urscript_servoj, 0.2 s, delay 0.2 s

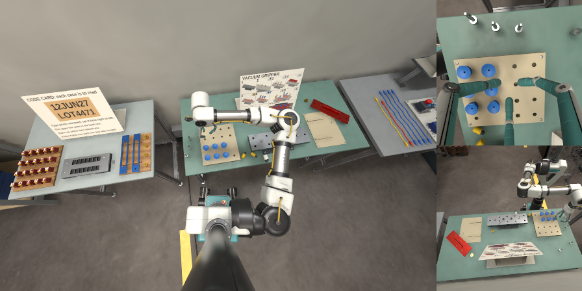R joints 104 16 -85 110 101 -95 119, 492 78 153, 0 0 -100, 91 -42 0, 35, tips 0 -24 200, 21 12 200, -20 12 200. Torso joints 300. Base. Camera 101 -4 958, 36 1 -93, 1 -100 0
servoj([1.8097, 0.2827, -1.4753, 1.9142, 1.7621, -1.6570, 2.0762])
rq_move(204)
set_thumb([0.000, -0.024, 0.200])
set_index([0.021, 0.012, 0.200])
set_middle([-0.020, 0.012, 0.200])
set_torso([0.300])
set_base([0.000, 0.000, 0.0000])

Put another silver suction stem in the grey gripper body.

servoj([1.7795, 0.0460, -1.5209, 1.8156, 1.7121, -1.5966, 2.3588])
set_middle([-0.021, 0.012, 0.200])
set_base([0.000, 0.000, 0.0002])
